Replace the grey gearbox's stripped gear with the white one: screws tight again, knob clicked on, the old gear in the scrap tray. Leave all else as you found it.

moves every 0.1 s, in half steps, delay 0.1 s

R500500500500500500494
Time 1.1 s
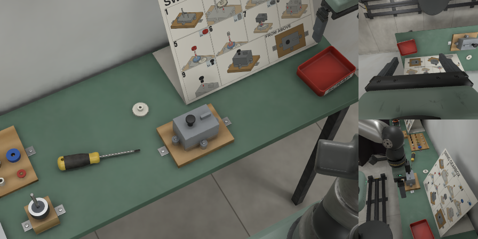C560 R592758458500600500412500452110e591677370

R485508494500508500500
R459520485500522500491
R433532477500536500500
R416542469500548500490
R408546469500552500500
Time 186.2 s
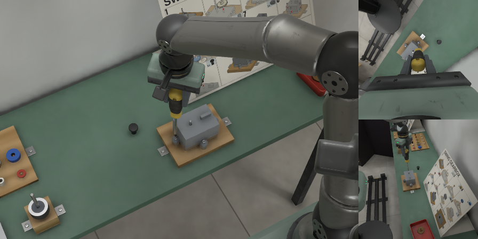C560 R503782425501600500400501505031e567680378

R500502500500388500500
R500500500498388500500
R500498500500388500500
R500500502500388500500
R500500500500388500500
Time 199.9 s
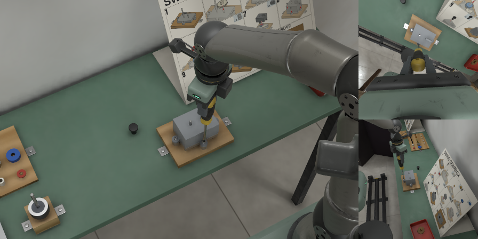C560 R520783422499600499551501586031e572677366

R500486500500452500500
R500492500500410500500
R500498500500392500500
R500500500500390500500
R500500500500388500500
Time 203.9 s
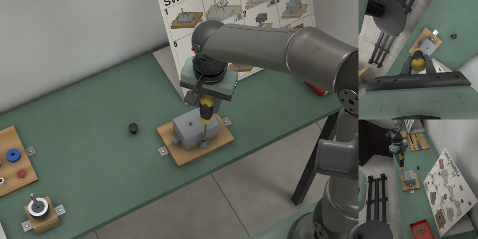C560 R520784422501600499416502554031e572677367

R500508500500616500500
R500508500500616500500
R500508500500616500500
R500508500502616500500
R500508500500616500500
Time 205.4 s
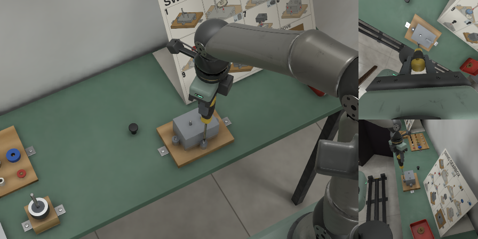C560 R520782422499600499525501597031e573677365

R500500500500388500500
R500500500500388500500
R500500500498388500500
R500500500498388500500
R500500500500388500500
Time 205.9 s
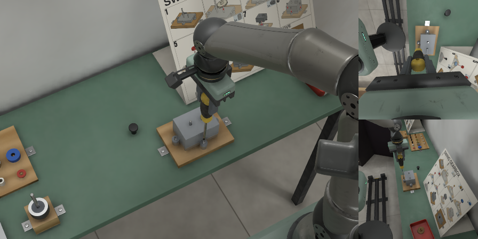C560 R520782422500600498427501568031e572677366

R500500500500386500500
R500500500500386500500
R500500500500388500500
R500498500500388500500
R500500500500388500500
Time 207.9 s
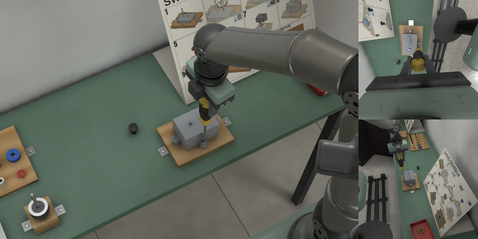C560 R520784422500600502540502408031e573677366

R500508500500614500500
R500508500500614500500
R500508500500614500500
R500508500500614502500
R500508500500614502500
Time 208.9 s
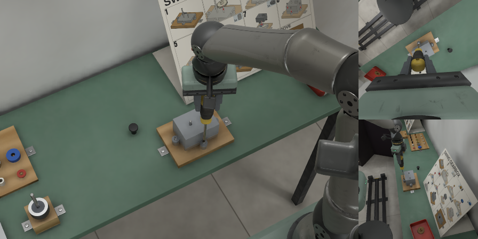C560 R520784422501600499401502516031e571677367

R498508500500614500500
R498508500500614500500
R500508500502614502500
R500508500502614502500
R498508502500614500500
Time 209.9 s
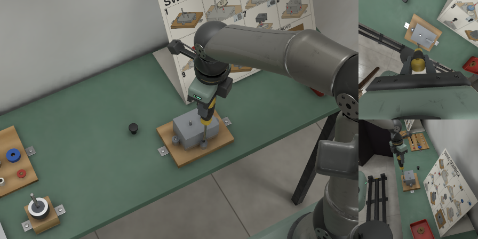C560 R520784422499600499555501584031e571677366

hold
R502508502500502502500
hold
hold
R500496500
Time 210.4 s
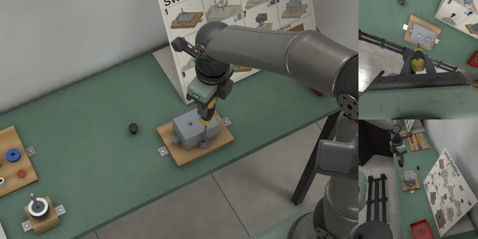C560 R520784422499600499556502583031e571677365

R500486500500494500500
R500486500500454500500
R500494502500410500500
R500498502500392500500
R500498500500388500500
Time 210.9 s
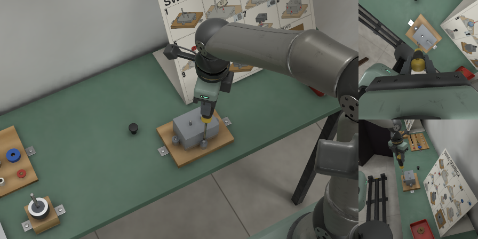C560 R520782422499600499504501600031e572677365

R500500498500388500500
R500500500500388500500
R500500500500388500500
R500500500500388500500
R500500500500388500500
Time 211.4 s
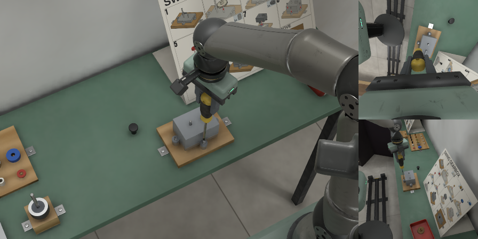C560 R520782422501600499414501551031e572677365

R500500500500388500500
R500500500500388498500
R500500500500388498500
R500500500500388500500
R500500500500388500500
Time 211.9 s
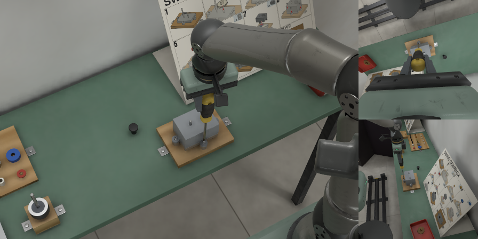C560 R520782422502600500414502449031e572677366

R500500500500388500500
R500500500500388500500
R500500500500388500500
R500500500500388500500
R500500502500388500500
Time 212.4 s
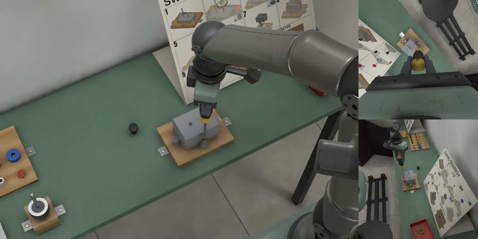C560 R520782422501600502504502400031e573677365

R500500500500388500500
R500500500500388500500
R500502500500396500500
R500510498500434500500
R500518500500484500500
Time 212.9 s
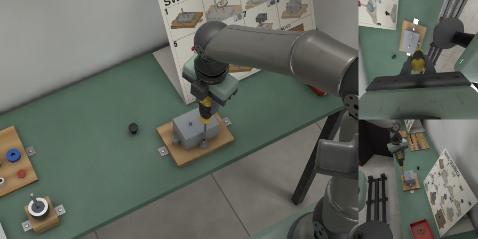C560 R520783422499600502582501442031e573677365

R500514500500544500500
R500508500500590500500
R500508500500610500500
R500508500500614500500
R500508500500614500500
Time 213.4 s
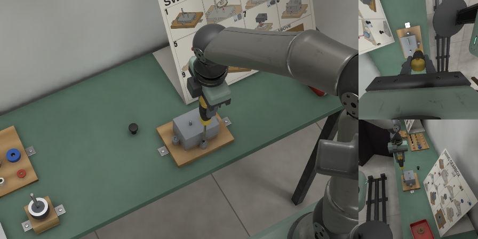C560 R520784422501600502519502402031e572677366

R500508500500614500500
R500508500500614502500
R500508500500614502500
R500508500500614500500
R500508500500614500500
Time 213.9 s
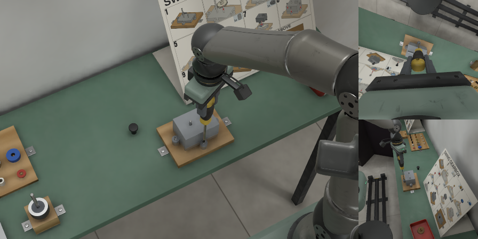C560 R520784422502600500423502436031e571677367

R500508500500614502500
R500508500500616502500
R498508500500616500500
R498508500502614500500
R500508500502614500500
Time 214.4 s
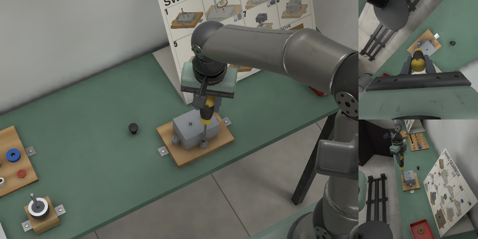C560 R520784422502600499407502537031e571677367

R500508500500614502500
R500508502500614502500
R500508500502614500500
R498508500502614500500
R500508500500614500500
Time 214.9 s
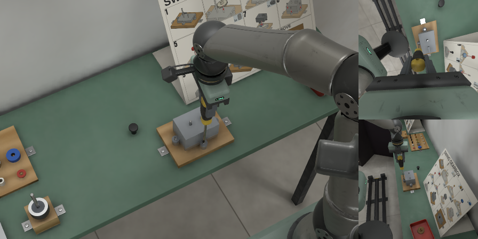C560 R520784422500600498487502599031e570677366

R500508502500614500500
R500508500502608500500
R500508500502568500500
hold
hold
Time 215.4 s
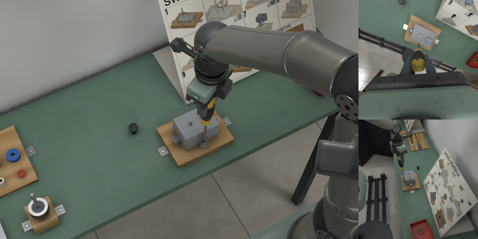C560 R520784422499600499556502583031e571677365

hold
R500496500
R500486500500494500500
R500486500500454500500
R500492500500412500500
R500498500500392500500
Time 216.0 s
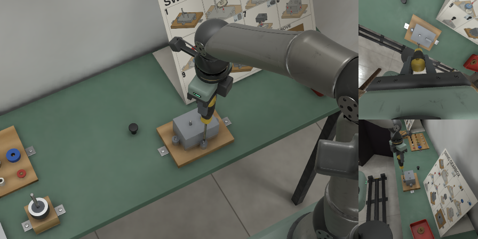C560 R520782422499600499534501594031e571677365

R500500500500388500500
R500500500500388500500
R500500502500388500500
R500500500500388500500
R500500500500388500500
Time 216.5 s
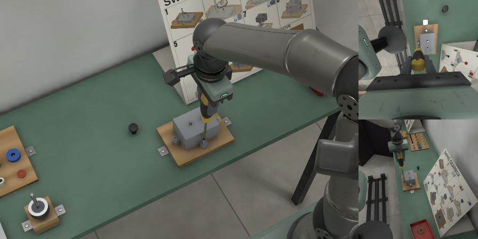C560 R520782422501600499434501575031e571677365

R502500500498388500500
R500500500498388500500
R500500500500388500500
R500498500502388500500
R500498500500388500500
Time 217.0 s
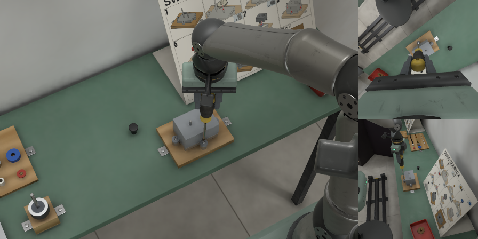C560 R520782422501600500402501478031e572677365

R500500500500388500500
R500502500500388500500
R500500500500388500500
R500500500500388500500
R500500500500388500500
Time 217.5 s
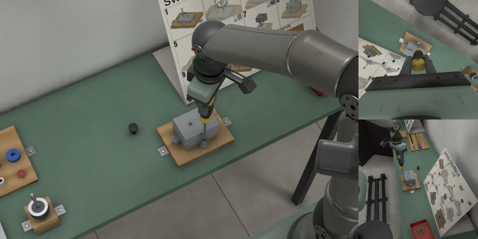C560 R520782422501600501472501404031e572677365

R500500500500388500500
R500500500500388500500
R500500500502388500500
R500502500502396500500
R500510500500436500500
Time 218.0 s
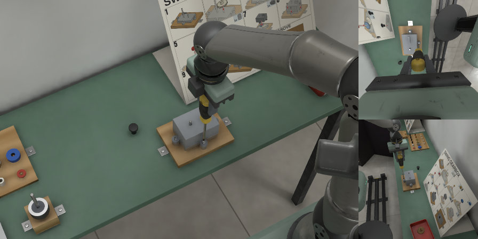C560 R520782422500600502570502429031e573676365

R500518500500484500500
R500514500500544500500
R500508500500590500500
R500508500500610500500
R500508500500614500500
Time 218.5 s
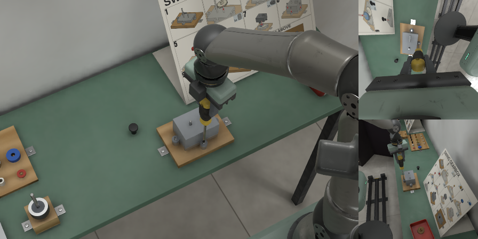C560 R520784422500600502549502413032e572677366

R500508500500614502500
R500508500500614502500
R500508500500614500500
R500508500500614500500
R500508500500614502500
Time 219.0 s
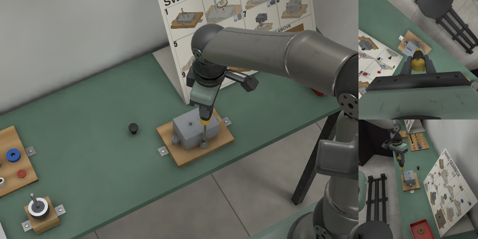C560 R520784422502600501448502415031e571677366

R500508500500614502500
R500508500500614502500
R498508500500614500500
R498508500500614500500
R500508500500616502500
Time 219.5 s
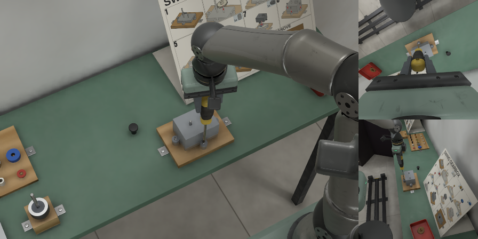C560 R520784422502600499400502505031e570677367

R500508500502614502500
R500508500502614500500
R498508502500614500500
R500508502500614500500
R500508500502614500500
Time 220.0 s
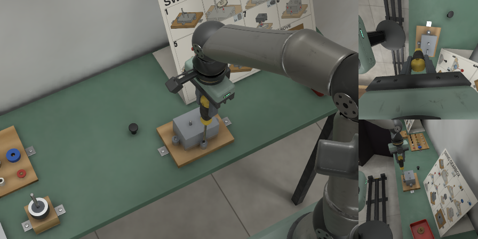C560 R520784422500600498457502590031e570677366

R500508500502616500500
R500508500502616500500
R500508500502606500500
R502508500502566500500
R502508502500524500500
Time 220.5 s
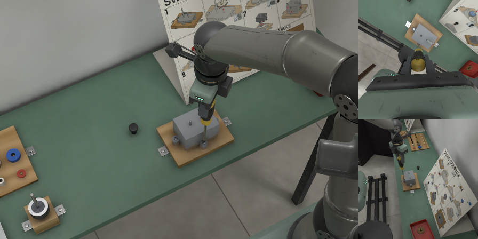C560 R520784422499600499552501585031e570677365

R500508502500506500500
hold
R500506500502500500490
R500496500
R500486500500492500500
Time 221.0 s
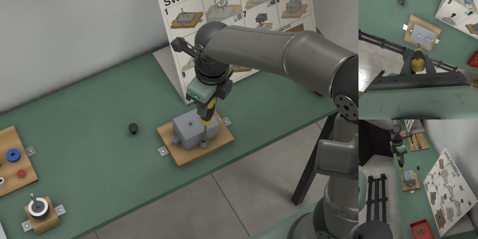C560 R520784422499600499556502583031e570677365

R500484500500452500500
R500492500500408500500
R500500500500386500500
R500500500500382500500
R500500500500382500500
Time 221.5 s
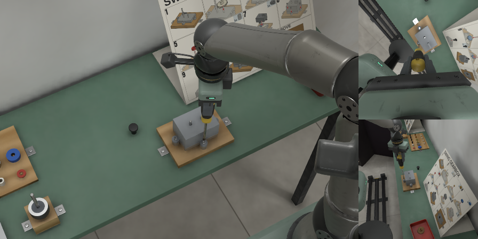C560 R520782422500600499478501598031e571677365

R500500500500384500500
R502500500498382500500
R500500500500382500500
R500500502500382500500
R500500500500382500500
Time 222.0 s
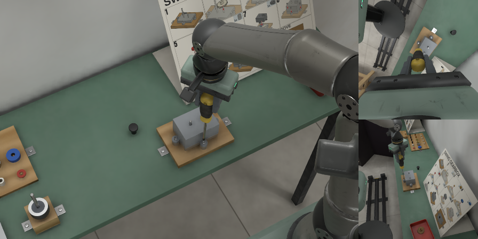C560 R520782422501600499403501523031e571677365

R500500500500384500500
R500500500500384500500
R500500500500382500500
R500502500500390500500
R500510500500432500500
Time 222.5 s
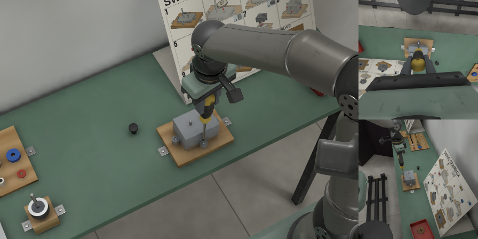C560 R520783422501600500435501424031e572677365

R500518500502484500500
R500514500502540500500
R500508500500582500500
R500508500500600500500
R500508500500604500500
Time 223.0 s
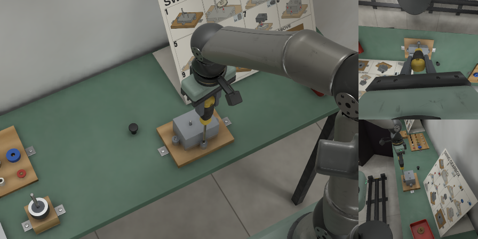C560 R520784422502600500410502456031e570677366

R500508500500604500500
R500508500500604500500
R500508500500604502500
R500508500500604502500
R500508500500602500500
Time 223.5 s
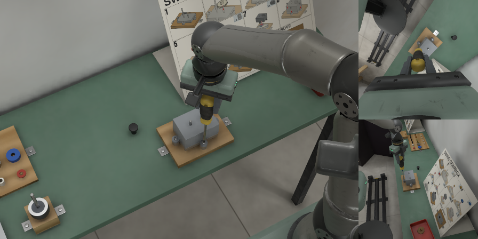C560 R520784422501600498413502549031e570677366

R500508500500602500500
R500508500500604502500
R498508500502606500500
R498508500500606500500
R500508500500598502500
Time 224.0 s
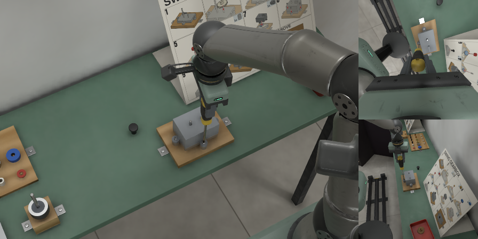C560 R520784422500600498490502599031e570677366

R500508500502564502500
R500508500502526500500
R500508500500510500500
hold
hold
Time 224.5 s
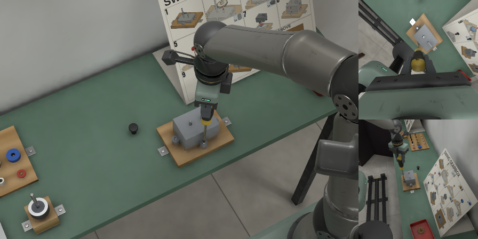C560 R520784422499600498516502599031e570677365

R500494500500502500500
R500484500500490500500
R506480501500450500500
R513488504500410500500
R519498507500392500500
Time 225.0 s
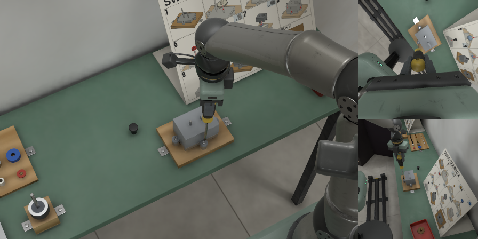C560 R521782423500600498480502598031e572677364

R528498508500388500500
R532496511500388500500
R533496513500388500500
R533498513500388498500
R530496511500388498500
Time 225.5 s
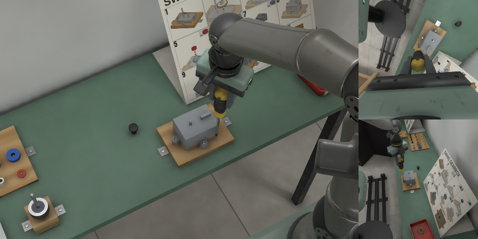C560 R530781426501600499405502530031e574676363

R523496514500388500500
R517498515500388500500
R509498515500388498500
R501498516500386498500
R493498519500386500500
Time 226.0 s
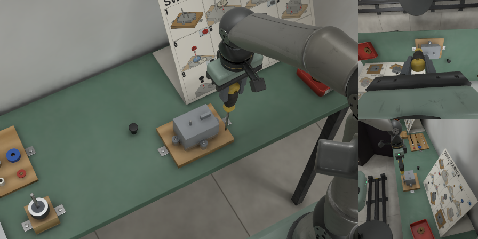C560 R533780430502600501428502430031e575676364

R487498522500388500500
R483498521500388500500
R481498521500388500500
R483498521500388500500
R483498519500388500500
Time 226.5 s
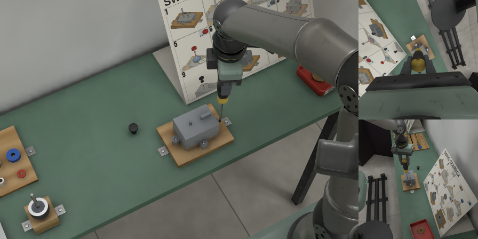C560 R529780436501600502527502404031e572677368

R486498512500388500500
R491498508500396502500
R497500505500436502500
R498500502500476500500
hold
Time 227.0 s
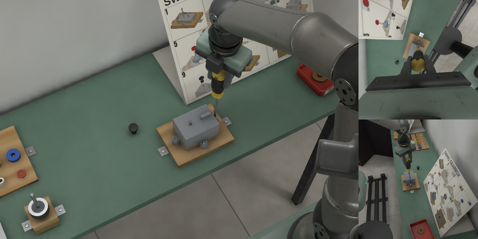C560 R527780438499600501584502446031e571678371

hold
hold
R502508502500510500500
R503516504502516500500
R503522504500512500500
R502522502500512500500
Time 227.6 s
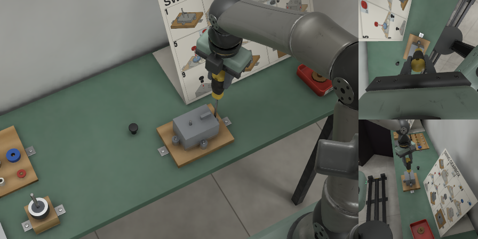C560 R527782438499600502580502440031e571678372

R500514502500550500500
R500510500502592500500
R500508500500610500500
R500508500500614500500
R500508500500614500500
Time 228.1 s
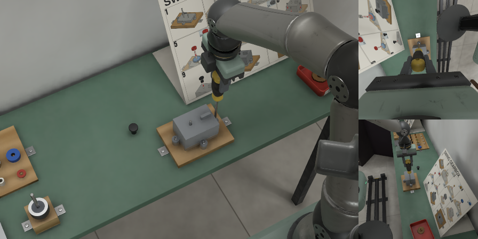C560 R527784438501600502523502403031e569678372

R500508500502616500500
R500508500500616500500
R500508500500616500500
R500508500500616500500
R500508500502616500500
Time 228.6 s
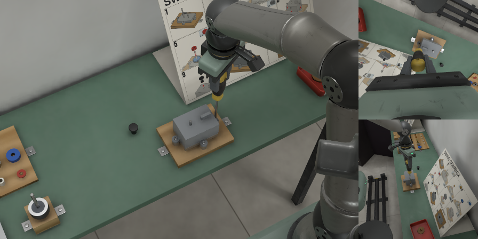C560 R527784438502600500424502435031e567679372

R500508500500614500500
R500508500500614502500
R500508500502616500500
R498508500502616500500
R498508500500614500500
